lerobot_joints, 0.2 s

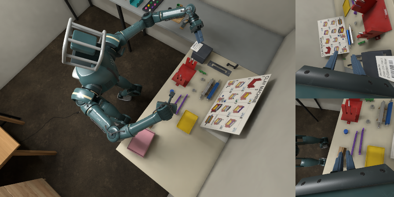R joints 100 27 -72 66 -66 95 -52, 541 -87 1036, -5 50 -86, 99 14 2, 10. L joints 97 57 -73 50 -51 73 -153, 632 398 1070, 58 -67 -47, -20 43 -88, 42. Torso joints 267. Base. Camera 572 -381 1949, -16 30 -94, 95 32 -6
{"right_j1.pos": 99.6, "right_j2.pos": 27.3, "right_j3.pos": -72.3, "right_j4.pos": 66.4, "right_j5.pos": -66.1, "right_j6.pos": 94.8, "right_j7.pos": -51.7, "right_grip.pos": 9, "left_j1.pos": 96.7, "left_j2.pos": 56.9, "left_j3.pos": -72.8, "left_j4.pos": 50.5, "left_j5.pos": -51.0, "left_j6.pos": 73.0, "left_j7.pos": -153.2, "left_grip.pos": 38, "t1.pos": 267.0, "forward.pos": 0.0, "left.pos": 0.0, "turn_left.pos": 0.0}

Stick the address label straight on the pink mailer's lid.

{"right_j1.pos": 99.6, "right_j2.pos": 27.4, "right_j3.pos": -72.3, "right_j4.pos": 66.6, "right_j5.pos": -66.1, "right_j6.pos": 94.8, "right_j7.pos": -51.7, "right_grip.pos": 9, "left_j1.pos": 96.8, "left_j2.pos": 56.9, "left_j3.pos": -72.9, "left_j4.pos": 50.7, "left_j5.pos": -51.0, "left_j6.pos": 72.9, "left_j7.pos": -153.1, "left_grip.pos": 38, "t1.pos": 267.0, "forward.pos": 4.7, "left.pos": 28.5, "turn_left.pos": 2.6}
